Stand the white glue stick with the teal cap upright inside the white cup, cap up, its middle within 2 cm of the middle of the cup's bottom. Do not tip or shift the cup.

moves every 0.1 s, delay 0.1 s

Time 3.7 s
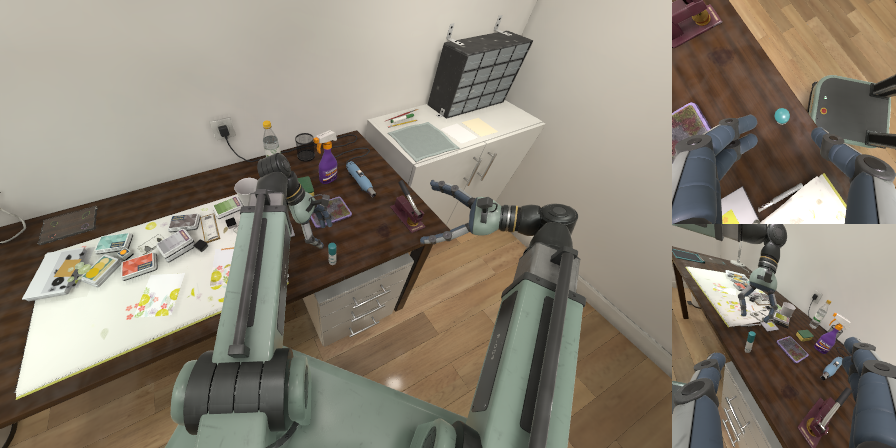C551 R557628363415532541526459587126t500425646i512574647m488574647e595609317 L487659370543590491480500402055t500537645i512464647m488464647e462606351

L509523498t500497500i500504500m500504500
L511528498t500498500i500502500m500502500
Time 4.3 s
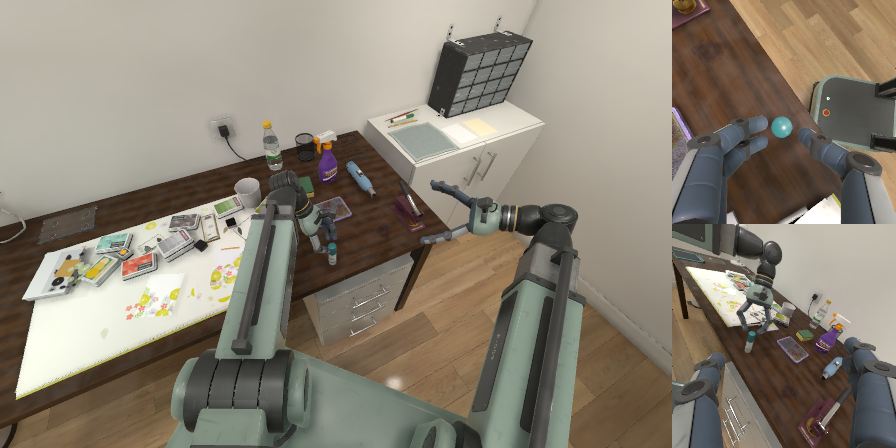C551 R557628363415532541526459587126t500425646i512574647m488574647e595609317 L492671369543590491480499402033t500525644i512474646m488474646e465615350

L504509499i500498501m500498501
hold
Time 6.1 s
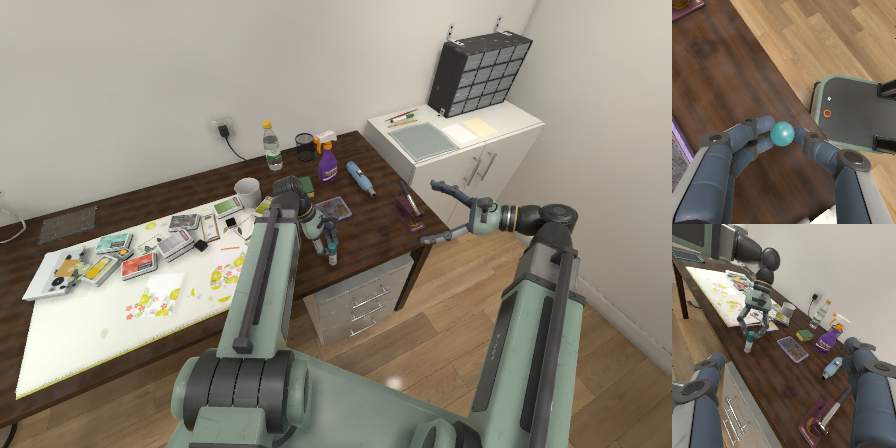C551 R557628363415532541526459587126t500425646i512574647m488574647e595609317 L493673369543590491480500402018t500517645i512482647m488482646e466616349

L497449502500494500500
L490443508500488500500
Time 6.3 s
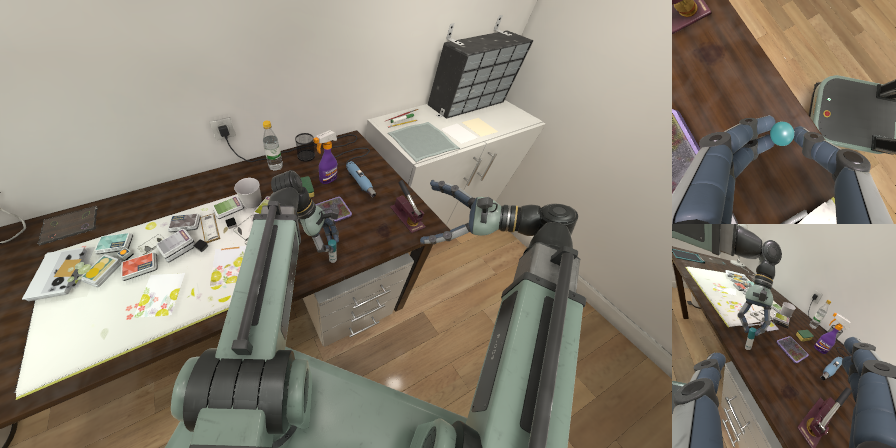C551 R557628363415532541526459587126t500425646i512574647m488574647e596609317 L493666369543590493482501402018t500518646i512483647m488482647e466609349

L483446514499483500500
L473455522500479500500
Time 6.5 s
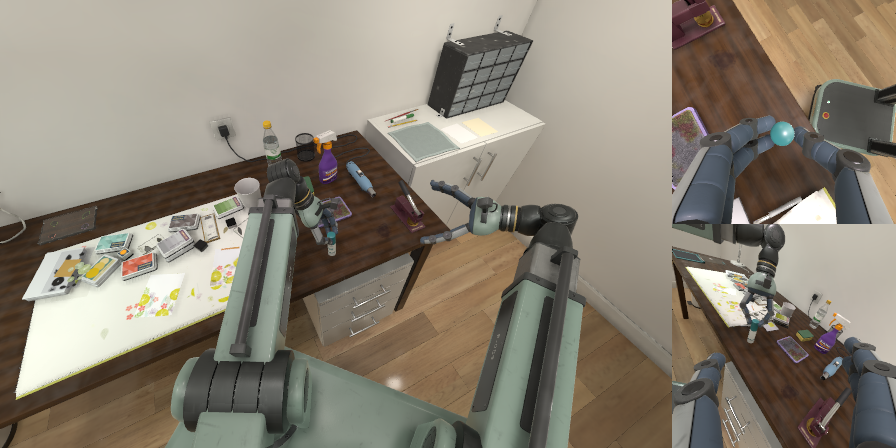C551 R557628363415532541526459587126t500425646i512574647m488574647e595609317 L491656371543590496489500401018t500518646i512483647m488482647e464602349

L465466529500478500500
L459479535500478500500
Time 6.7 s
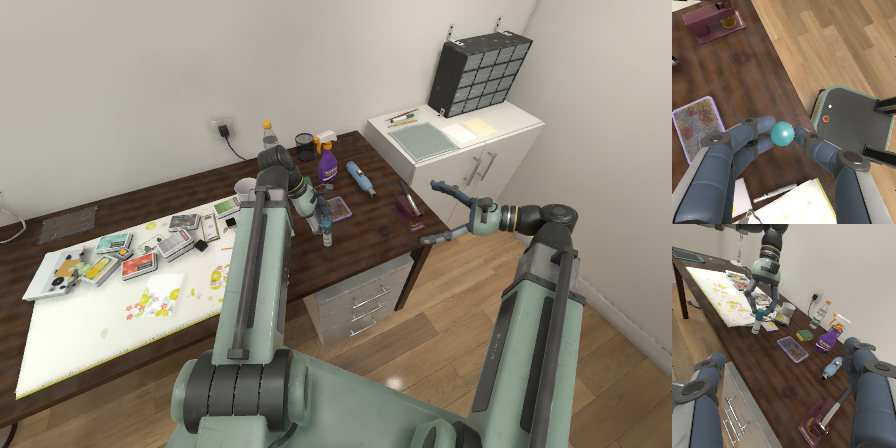C551 R557628363415532541526459587126t500425646i512574647m488574647e595609317 L488650373543590499498500400018t500518646i512483647m488482647e462599349

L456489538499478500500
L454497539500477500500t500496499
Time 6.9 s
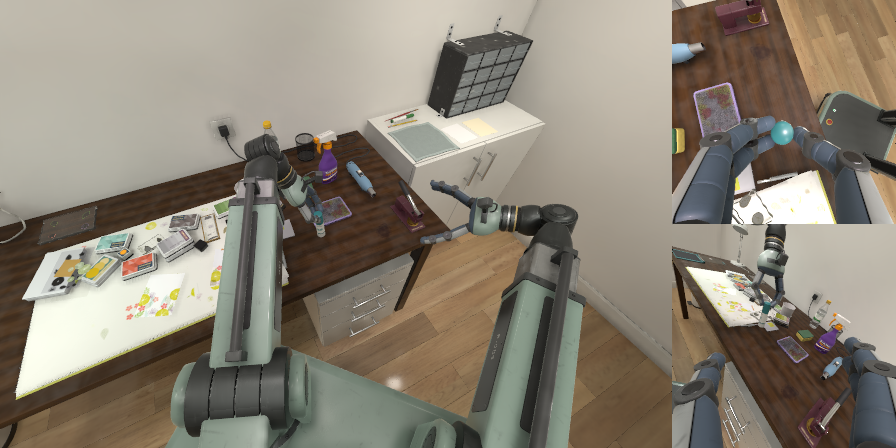C551 R557628363415532541526459587126t500425646i512574647m488574647e596609317 L481645379543590505512500401015t500516645i512484647m488484646e457595352

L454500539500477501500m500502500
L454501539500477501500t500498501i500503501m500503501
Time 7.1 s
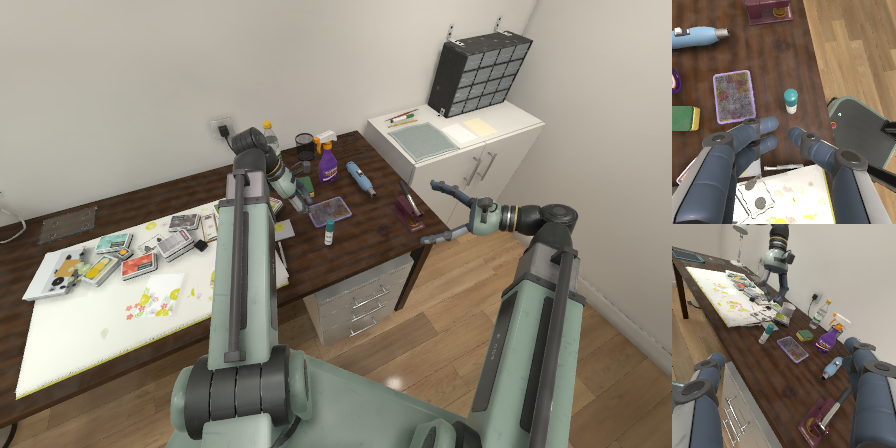C551 R557628363415532541526459587126t500425646i512574647m488574647e596609317 L472644388542590512528500404009t500513644i512486646m488486646e448594357

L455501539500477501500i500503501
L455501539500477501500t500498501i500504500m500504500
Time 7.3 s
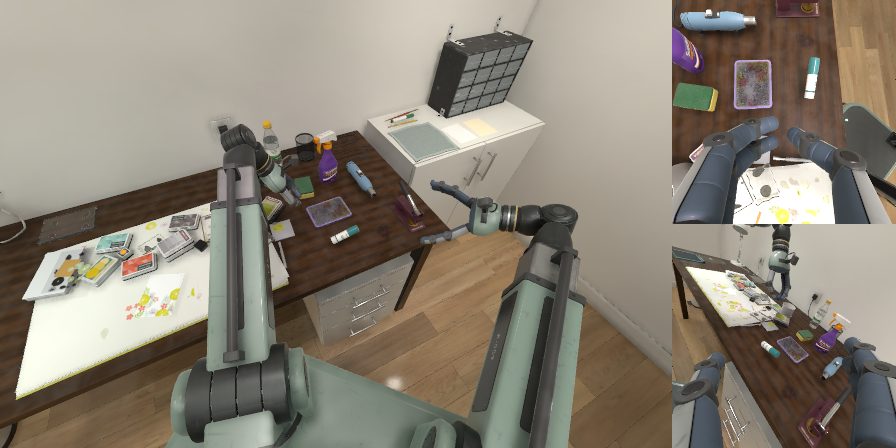C551 R557628363415532541526459587126t500425646i512574647m488574647e596609317 L466645393540590516538499407008t500512644i512487646m488487646e446594359

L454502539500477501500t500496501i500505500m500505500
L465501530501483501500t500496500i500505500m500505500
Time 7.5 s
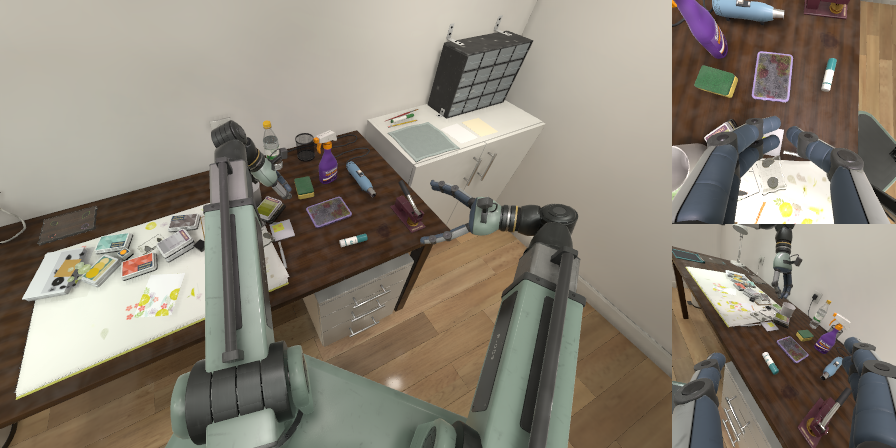C551 R557628363415532541526459587126t500425646i512574647m488574647e596609317 L456645402537590522553499415004t500511645i512489647m488489646e438594366

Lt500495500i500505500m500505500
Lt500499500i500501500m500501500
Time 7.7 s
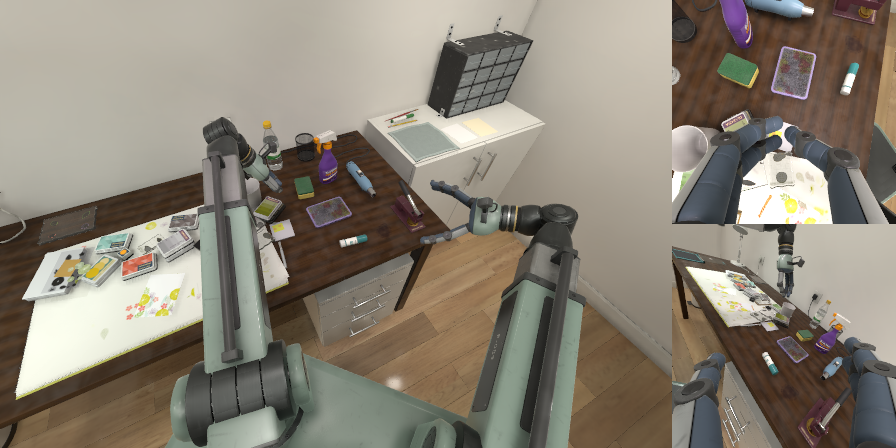C551 R557628363415532541526459587126t500425646i512574647m488574647e596609317 L450645407534591525560499420000t500509646i512491647m488492647e436594367

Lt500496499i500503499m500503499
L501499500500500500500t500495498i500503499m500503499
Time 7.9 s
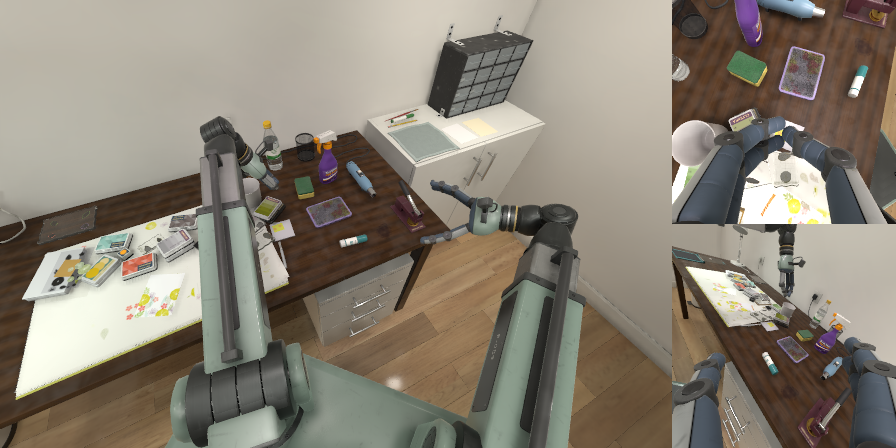C551 R557628363415532541526459587126t500425646i512574647m488574647e596609317 L449645408533590527562500422000t500507645i512493647m488494647e435594368

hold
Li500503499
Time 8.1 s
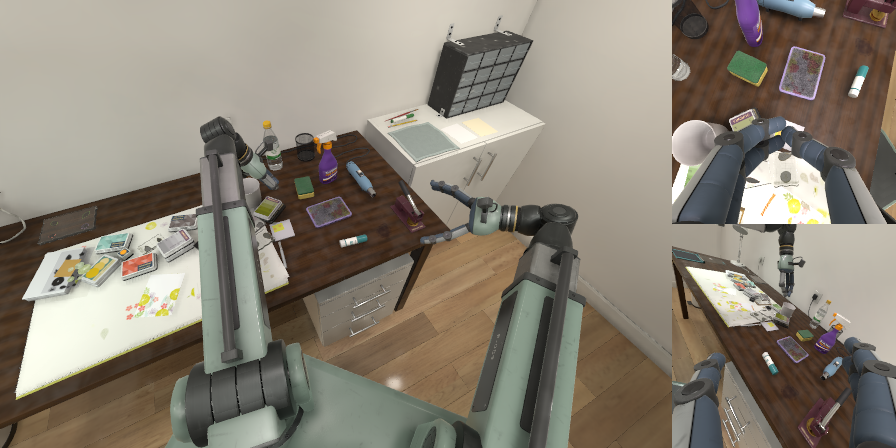C551 R557628363415532541526459587126t500425646i512574647m488574647e596609317 L449645408533590527562500422000t500505645i512494646m488494646e435594368

L504501498499501502500t500500499i500500499m500500499
L512503496498502504500t500511501i500490501m500490501
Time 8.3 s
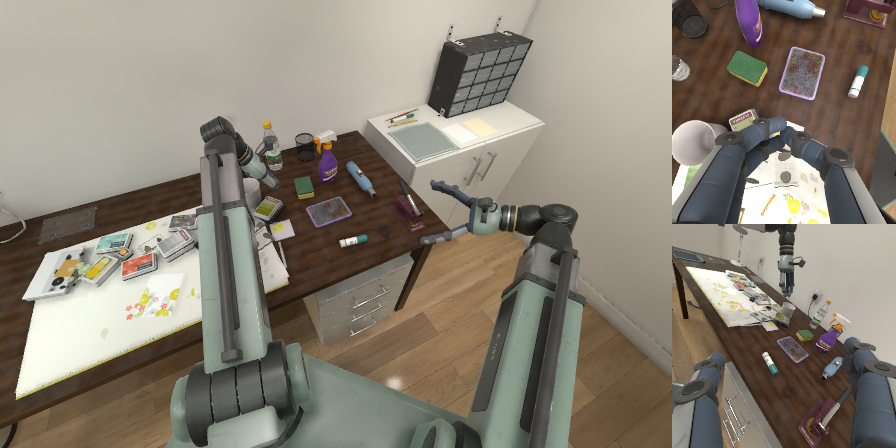C551 R557628363415532541526459587126t500425646i512574647m488574647e596609317 L449645408533590527562500422000t500504645i512495646m488495646e435594368

L523507494496504508500t500522501i500480501m500480501
L536510491494506512500t500525501i500477501m500477501
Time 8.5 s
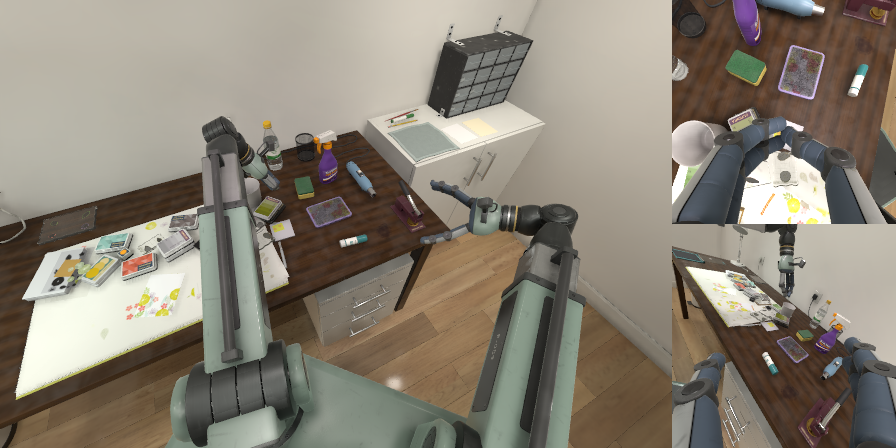C551 R557628363415532541526459587126t500425646i512574647m488574647e596609317 L450646407532591526562500421000t500506645i512493646m488493646e437594368

L544514489492507515500i500483500m500483500
L549515487491508517500
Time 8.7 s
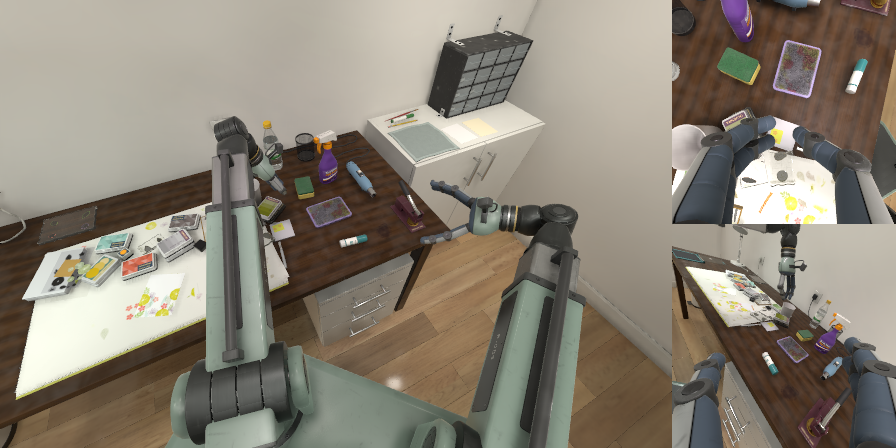C551 R557628363415532541526459587126t500425646i512574647m488574647e596609317 L457648406525595520558502419033t500526646i512476647m488476647e449595369

L551516487491508517500
L551516487491509517500
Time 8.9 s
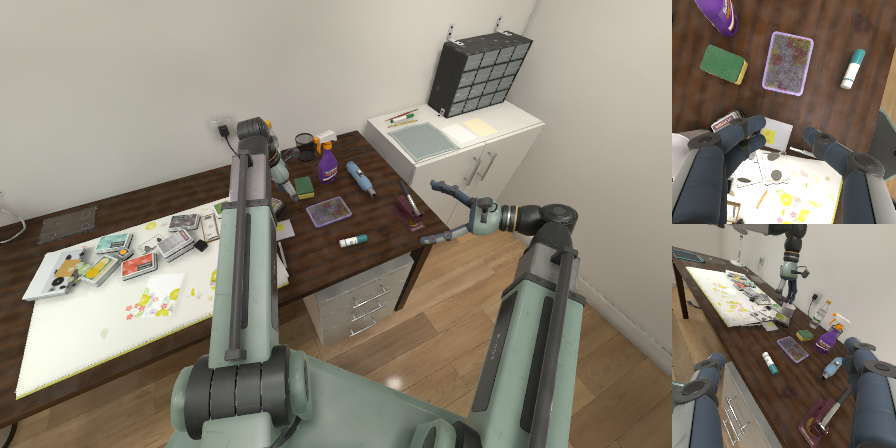C551 R557628363415532541526459587126t500425646i512574647m488574647e596609317 L463651404518597516555503417042t500530646i512471647m488471647e454595369

L551517487491508517500
L551517487491508517500
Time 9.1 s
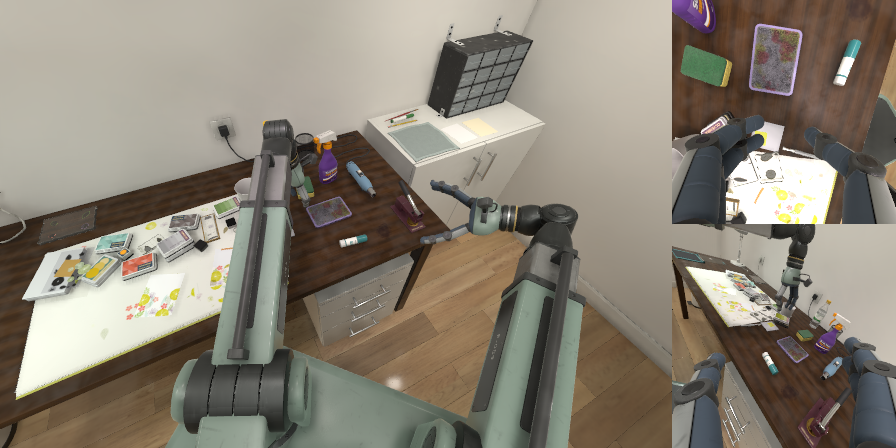C551 R557628363415532541526459587126t500425646i512574647m488574647e595609317 L474654401506599509549504413044t500531646i512470647m488470647e472598371

L551517487491508517500
L552517486491509517500
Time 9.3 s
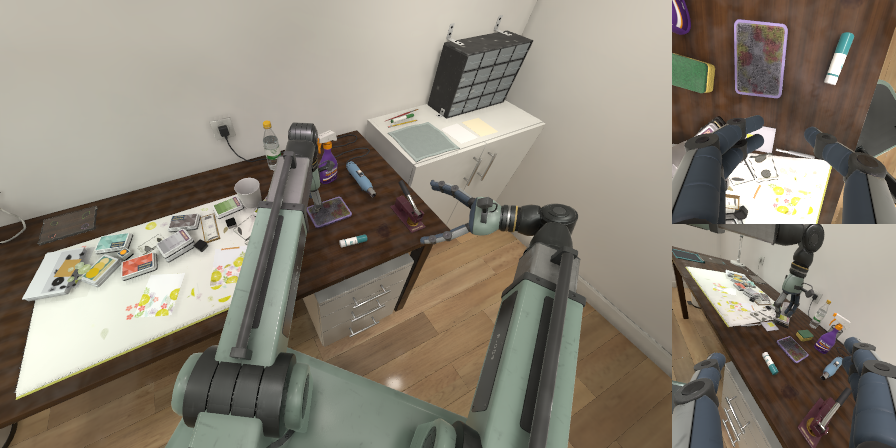C551 R557628363415532541526459587126t500425646i512574647m488574647e595609317 L480657399499600505546505411044t500531646i512470647m488470647e478599371

L552518486491509517500
L551517486491509517500
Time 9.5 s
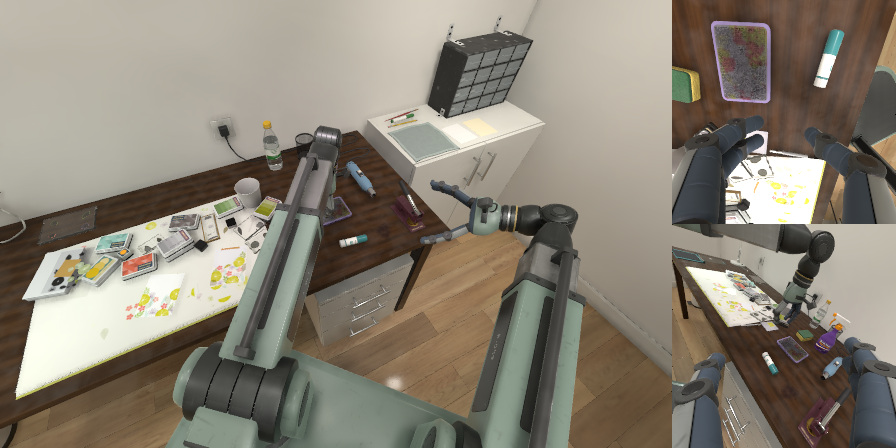C551 R557628363415532541526459587126t500425646i512574647m488574647e595609317 L491660396486599498539504408044t500531646i512470647m488470647e496603373

L550517487491508517500
L548516487491508516500
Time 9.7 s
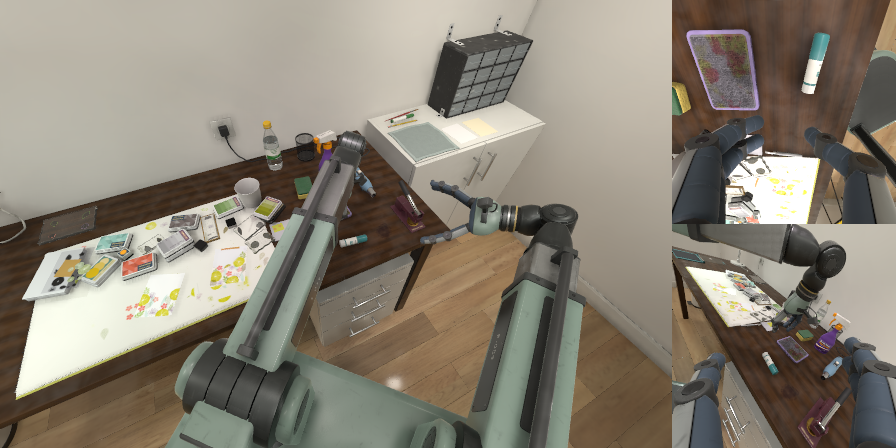C551 R557628363415532541526459587126t500425646i512574647m488574647e595609317 L497663394478597495535504407044t500531646i512470647m488470647e502605373

L542515489493506514500
L533511491495504509500
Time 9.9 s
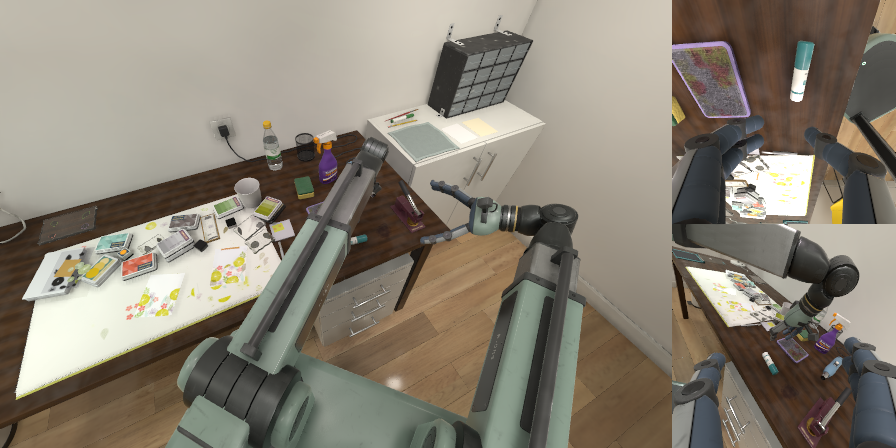C551 R557628363415532541526459587126t500425646i512574647m488574647e595609317 L506666391468594492531502405044t500531646i512470647m488470647e515609374

L522507494497502505500
hold
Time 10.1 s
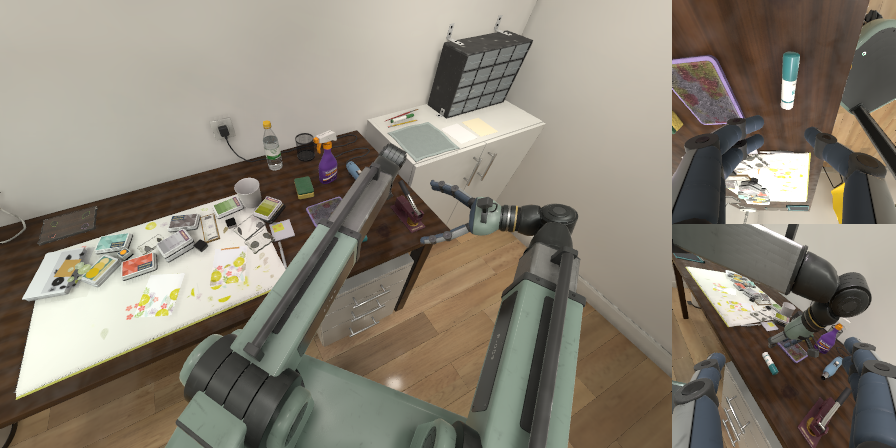C551 R557628363415532541526459587126t500425646i512574647m488574647e595609317 L512668390461591490528501404044t500531646i512470647m488470647e524612374

L504501498
hold
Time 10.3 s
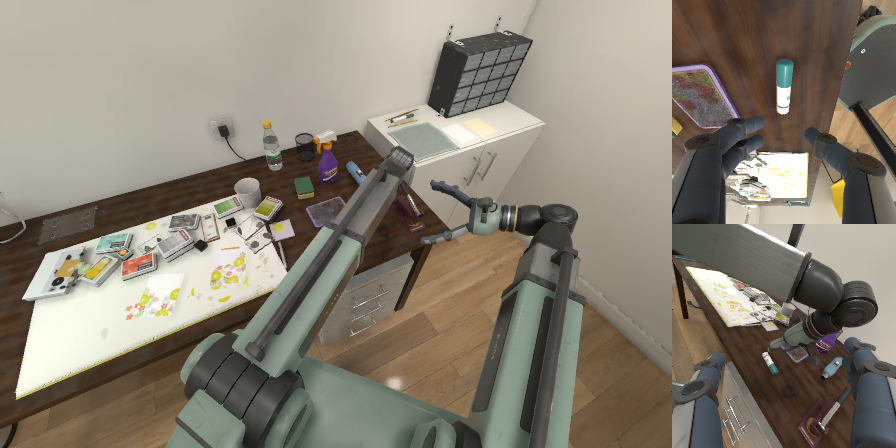C551 R557628363415532541526459587126t500425646i512574647m488574647e595609317 L515669389459591489527500404044t500531646i512470647m488470647e527613374

hold
hold
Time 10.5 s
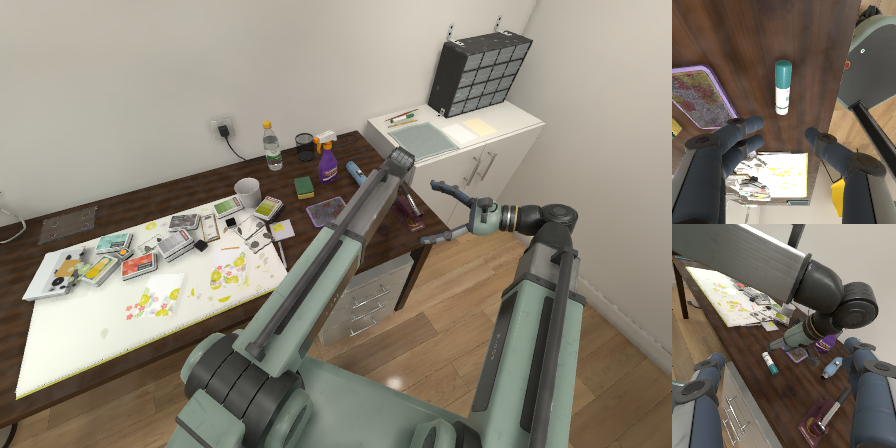C551 R557628363415532541526459587126t500425646i512574647m488574647e595609317 L515669389459591489527500404044t500531646i512470647m488470647e527614374

L498509500
L497518500
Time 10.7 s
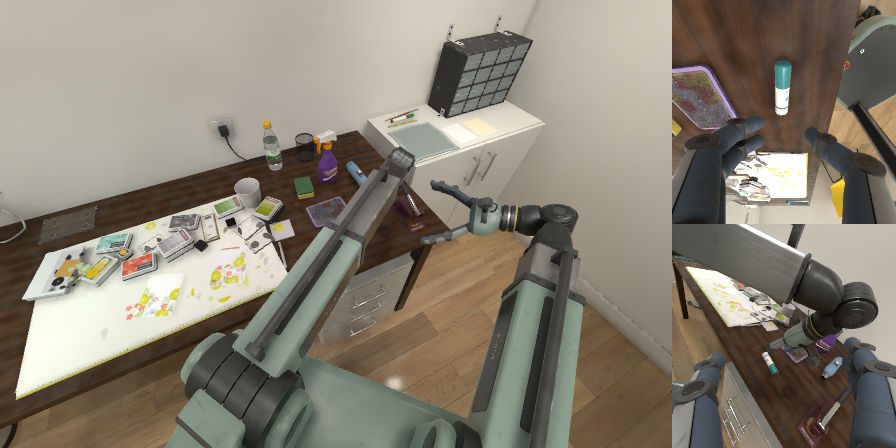C551 R557628363415532541526459587126t500425646i512574647m488574647e595609317 L515670389459591489527500404044t500531646i512470647m488470647e527614374

L495529500
L495533499
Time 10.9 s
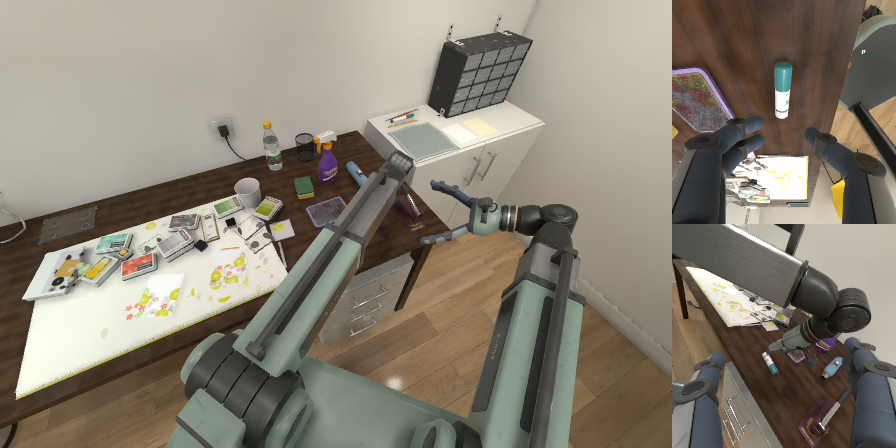C551 R557628363415532541526459587126t500425646i512574647m488574647e595609317 L514674389459591488527500404044t500531646i512470647m488470647e526618374

L496536499
L497536499
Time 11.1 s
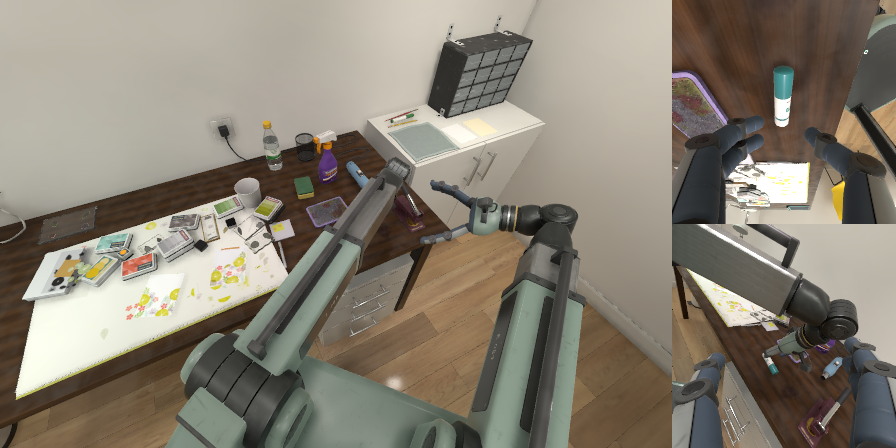C551 R557628363415532541526459587126t500425646i512574647m488574647e595609317 L513681388459591488527500404044t500531646i512470647m488470647e526623374

L498531500
L498525500
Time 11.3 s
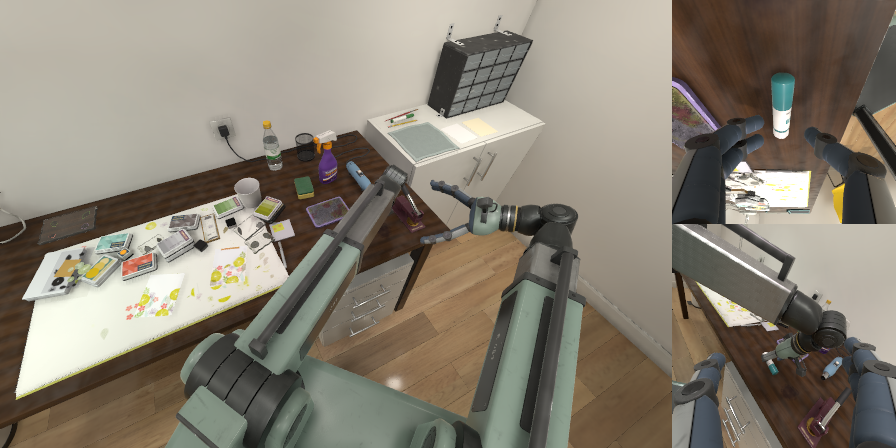C551 R557628363415532541526459587126t500425646i512574647m488574647e595609317 L513685388459591488527500404044t500531646i512470647m488470647e525626374

L499517500
L499513500
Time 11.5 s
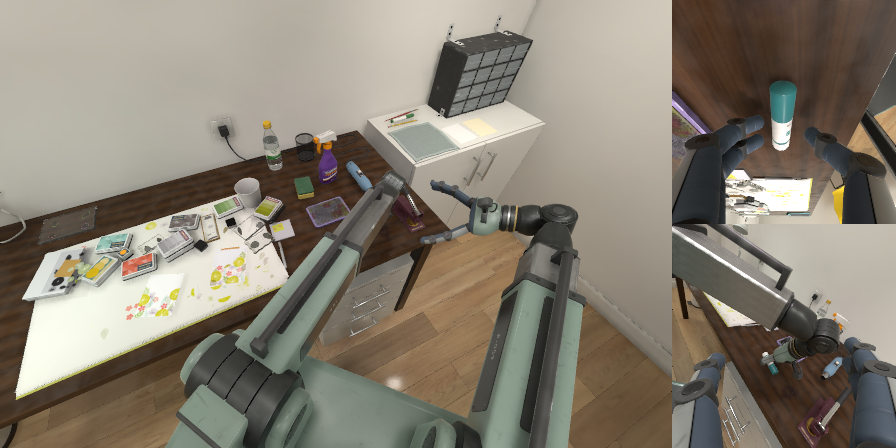C551 R557628363415532541526459587126t500425646i512574647m488574647e595609317 L513690388459591488527500404044t500531646i512470647m488470647e525631374

L500508500
hold
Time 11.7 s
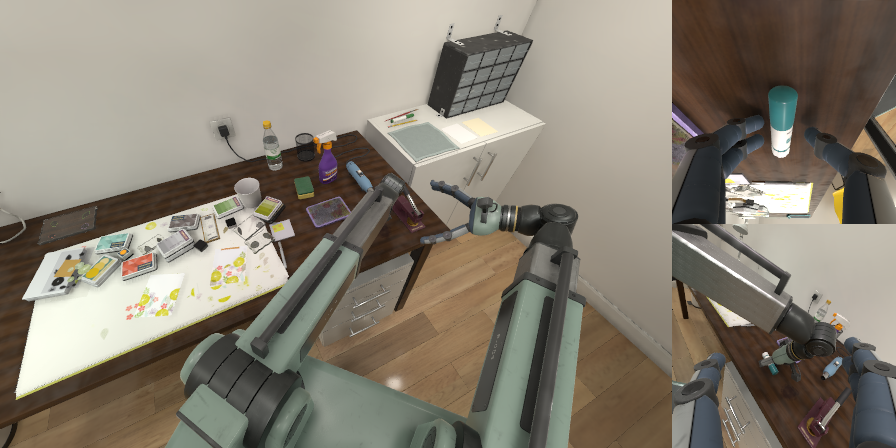C551 R557628363415532541526459587126t500425646i512574647m488574647e595609317 L513692388459591488527500404044t500531646i512470647m488470647e525633374

hold
hold
Lt500495500i500505500m500505500
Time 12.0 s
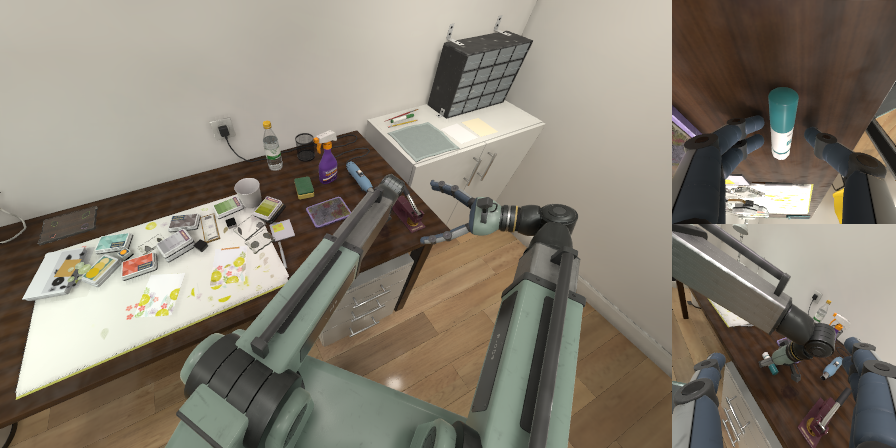C551 R557628363415532541526459587126t500425646i512574647m488574647e595609317 L513692389459591489527500404044t500531646i512470646m488470647e525633374

hold
Lt500495500m500505500
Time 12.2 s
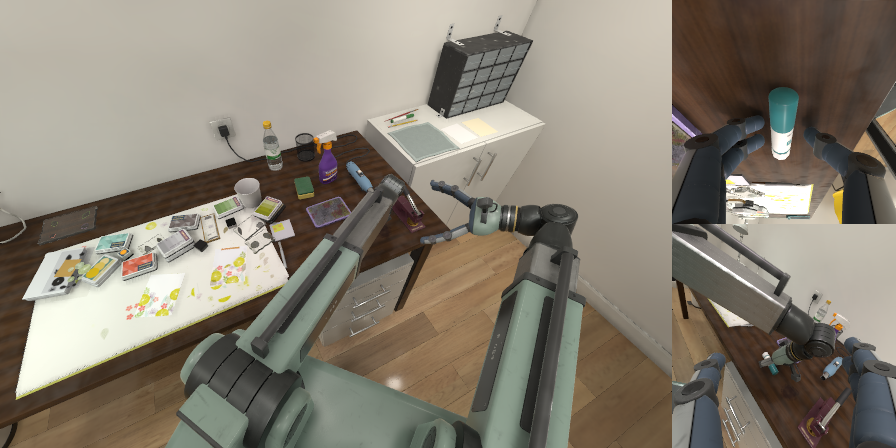C551 R557628363415532541526459587126t500425646i512574647m488574647e595609317 L513692389459591489527501404039t500528646i512471647m488473647e525633374

L500501499t500495500i500505500m500505500
Lt500495500i500505500m500505500
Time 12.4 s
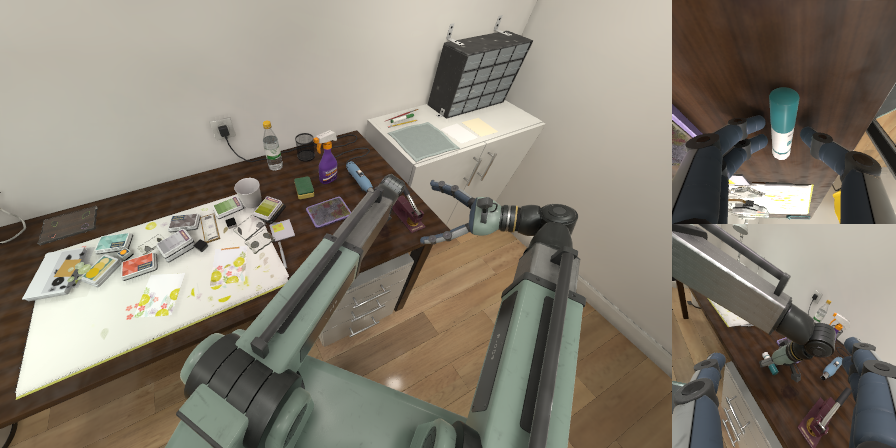C551 R557628363415532541526459587126t500425646i512574647m488574647e595609317 L513692389459591489527501404036t500526646i512472647m488475647e525633374

Lt500495500i500501500m500505500
Lt500495500i500499500m500505500
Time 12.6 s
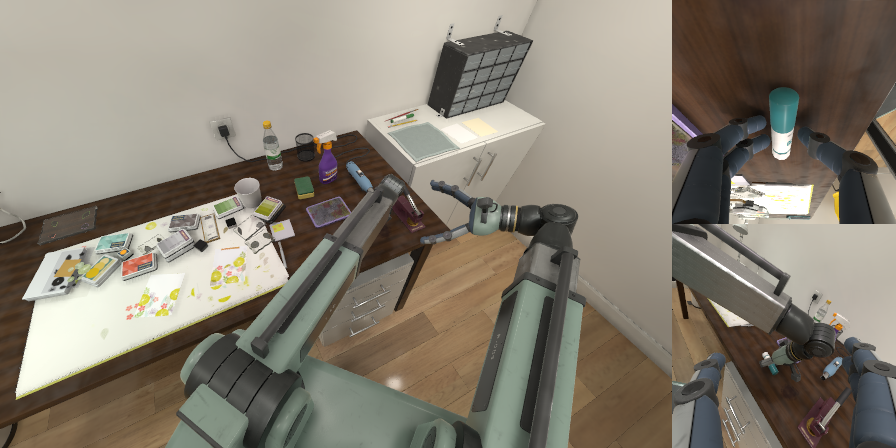C551 R557628363415532541526459587126t500425646i512574647m488574647e595609317 L513692389459591489527501404031t500523646i512473647m488478647e525633374

Lt500495500i500499500m500505500
Lt500495500m500505500
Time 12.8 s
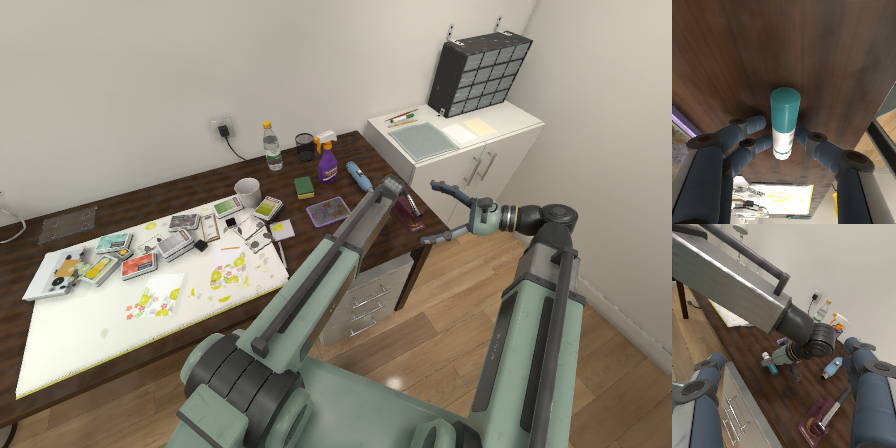C551 R557628363415532541526459587126t500425646i512574647m488574647e595609317 L513692388459591489527500404026t500520646i512472646m488481647e525633374

Lt500499500m500501500
Lt500496498i500504499m500504498
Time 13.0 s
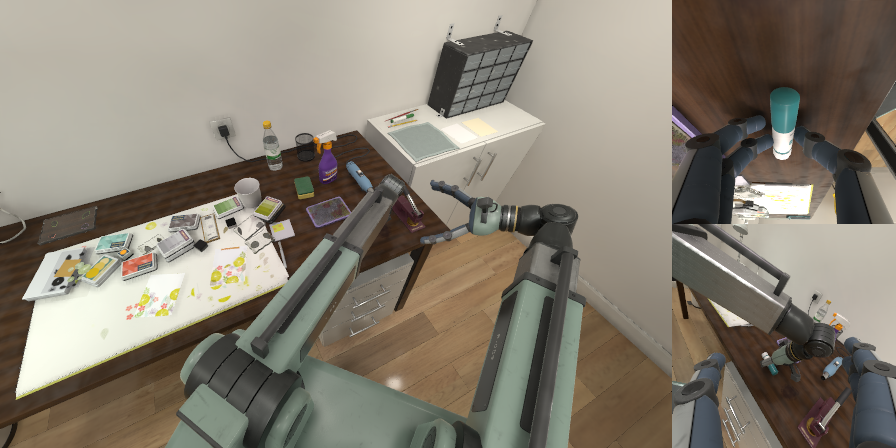C551 R557628363415532541526459587126t500425646i512574647m488574647e595609317 L513692388459591489527500404025t500519646i512472646m488481647e525633374

Lt500492497i500507499m500507497
Lt500489496i500509499m500509497
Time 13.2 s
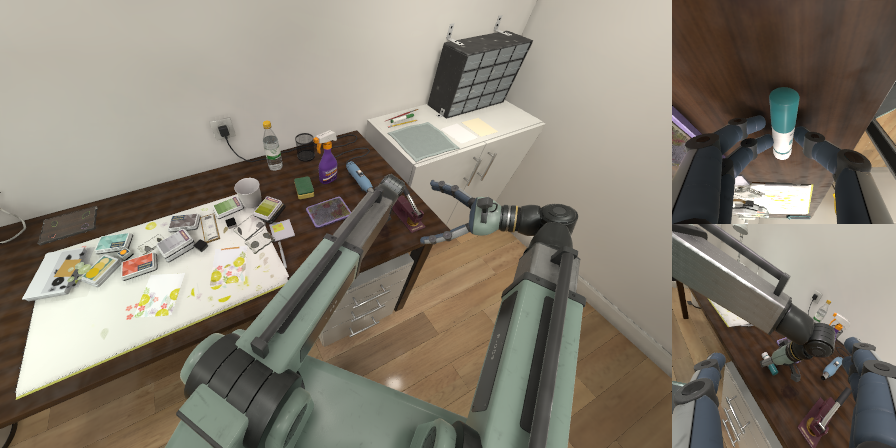C551 R557628363415532541526459587126t500425646i512574647m488574647e595609317 L513692388459591489527500404024t500518645i512473646m488482647e525633374

Li500507499m500509497
L500495500500500499500t500490496m500512496
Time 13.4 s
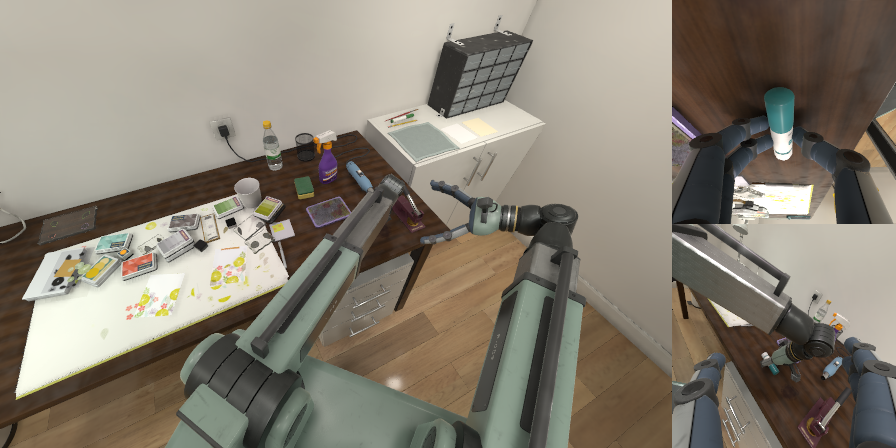C551 R557628363415532541526459587126t500425646i512574647m488574647e595609317 L513692388459591489527500404019t500516645i512477645m488481647e525633374

L500486500500500498500
L499477500502500494500t500492497i500501500m500511497
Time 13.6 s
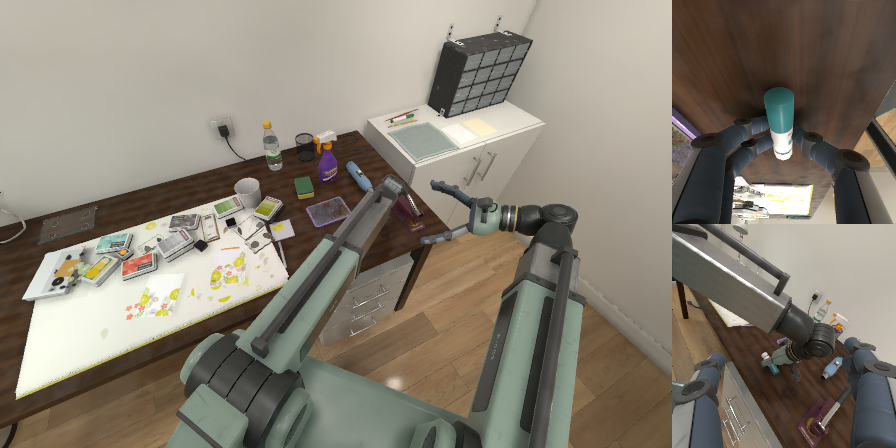C551 R557628363415532541526459587126t500425646i512574647m488574647e595609317 L513691388460591489527500404019t500516645i512478645m488482647e525632374

L498471499503501488500t500494498m500510497
L496473499505501483500
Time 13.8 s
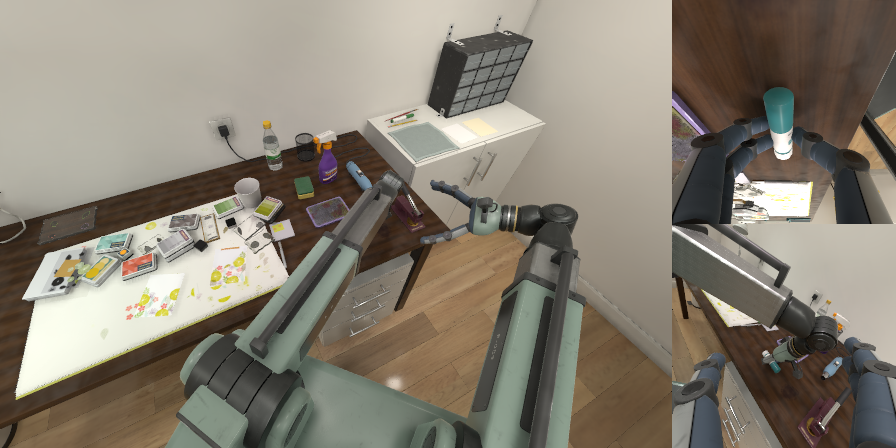C551 R560627360414532540525459588126t500425646i512574647m488574647e599609315 L516687385463592489528500404019t500516645i512477646m488482647e527629370

L495478499506501479500i500501500
L493484499506501478500
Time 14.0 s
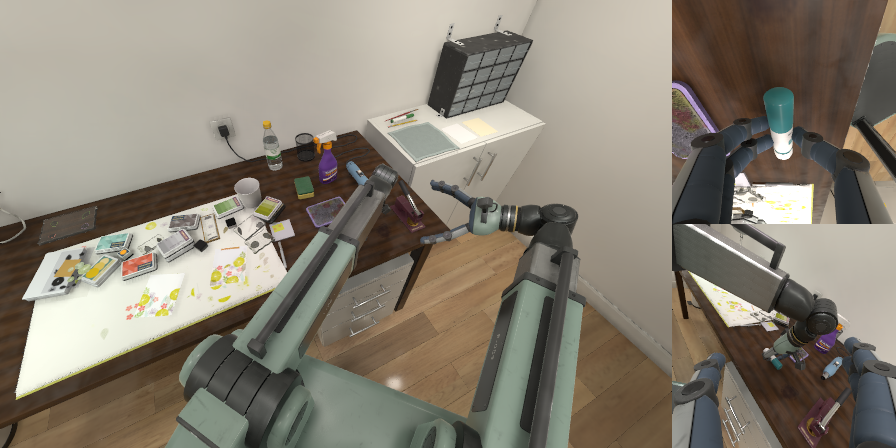C551 R557628363415532541526459587126t500425646i512574647m488574647e595609317 L512683388473596493526500403020t500516645i512477646m488482647e519624371

L493487498506501478500
L491490498506501478500
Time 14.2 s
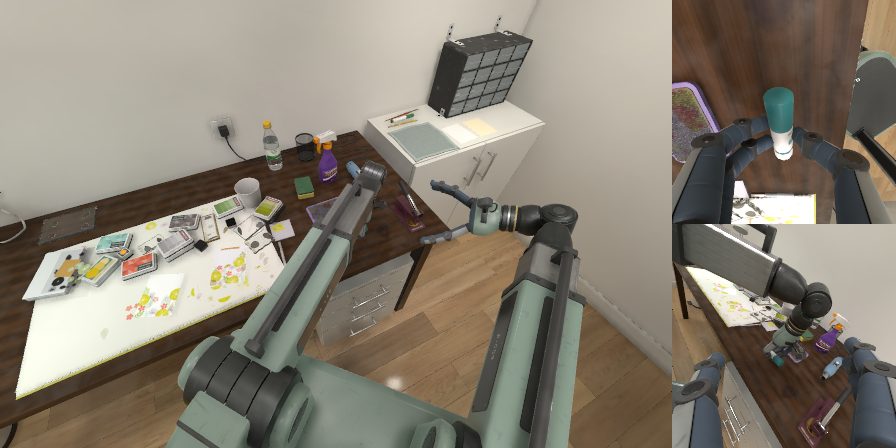C551 R557628363415532541526459587126t500425646i512574647m488574647e595609317 L512681388486599496526500403020t500516645i512477646m488482647e511620368

L491491498506501478500
L490492498506501478500
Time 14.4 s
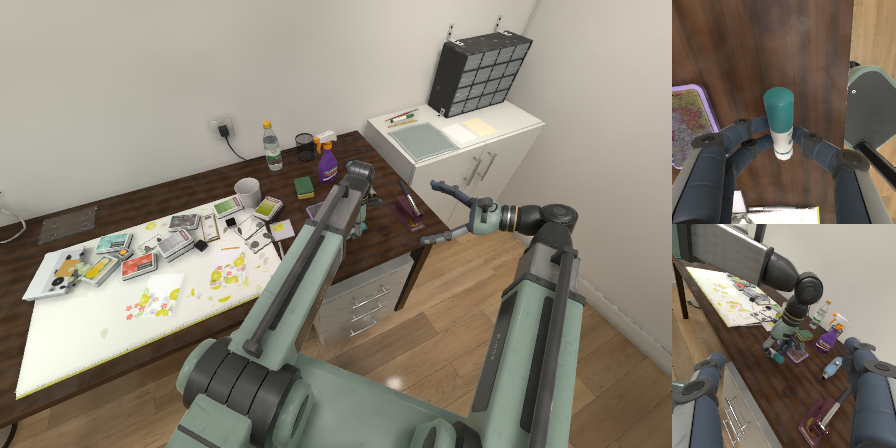C551 R557628363415532541526459587126t500425646i512574647m488574647e595609317 L510679388503600501525500403020t500516645i512477646m488482647e500617364

L489493498506501478500
L489494498506501478500
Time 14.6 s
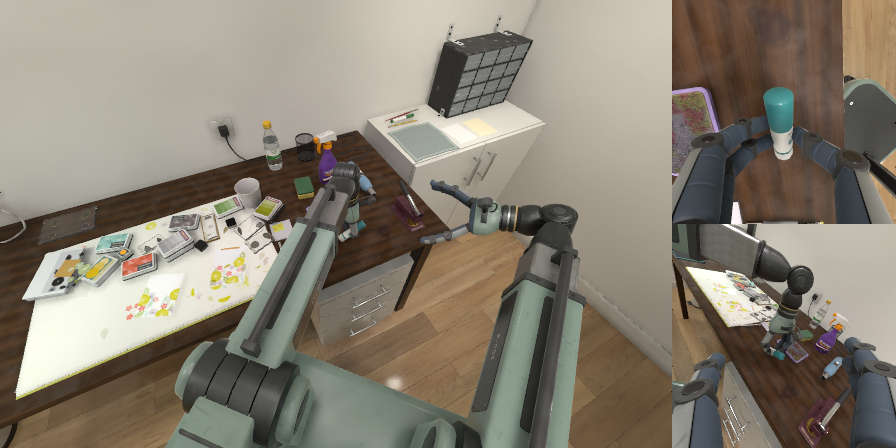C551 R557628363415532541526459587126t500425646i512574647m488574647e595609317 L509678388513599503524500403020t500516645i512477646m488482647e496617363

L488495498506501478500
L489496498506501478500
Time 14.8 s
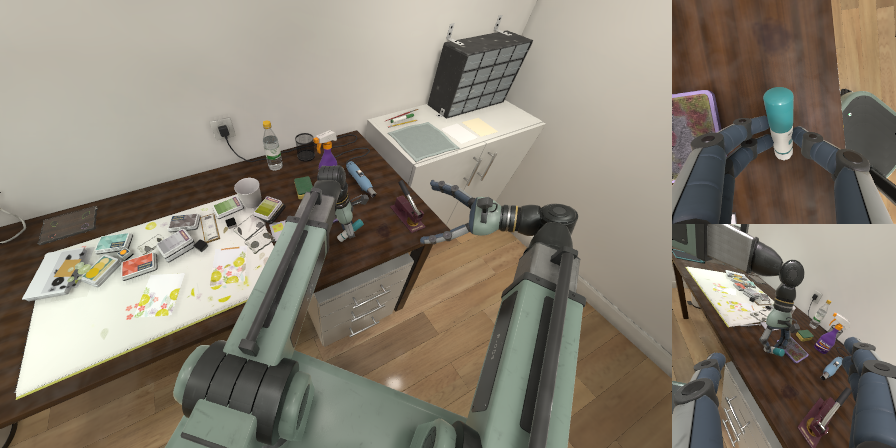C551 R557628363415532541526459587126t500425646i512574647m488574647e595609317 L508677387526596506524500403020t500516645i512477646m488482647e488617360

L488496498507501478500
L489497498507501478500
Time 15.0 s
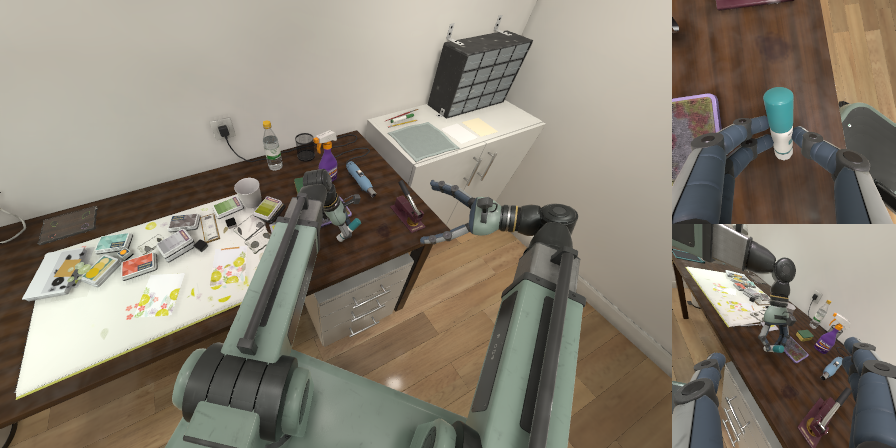C551 R557628363415532541526459587126t500425646i512574647m488574647e595609317 L506676387541591510523501403020t500516645i512477646m488482647e477619356

L489498498506501478500
L490499498506501478500
